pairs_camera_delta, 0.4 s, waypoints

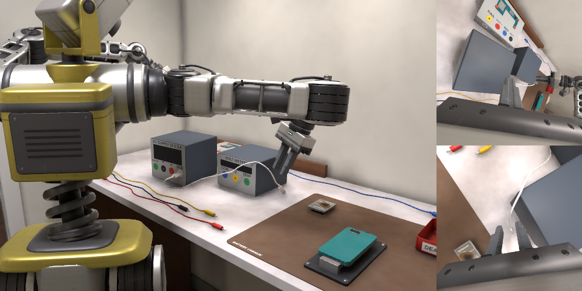R 180 65 1061, -36 89 28, -43 -43 80, 27. L -131 -126 1194, 62 76 21, 71 -42 -56, 0. Base. Camera 435, 0 -96 -26

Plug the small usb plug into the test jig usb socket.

R: position x=-3 y=+23 z=+3 rotation rx=+7.4 ry=+9.3 rz=+24.1 | L: position x=+0 y=+0 z=+0 | base forward=+0 left=+0 turn_left=+0.0
